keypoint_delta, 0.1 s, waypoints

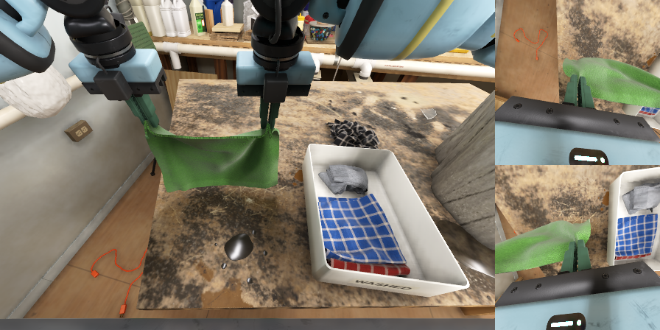R 40 210 314, 0 99 16, 100 0 0, 4. L -193 208 316, 0 99 15, 100 0 0, 4. Base. Head 0 47. Camera 483, 0 73 68, 100 0 0

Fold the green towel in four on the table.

R502510485503501497494501497 L500512485493500497502500497 B500500500 E500501
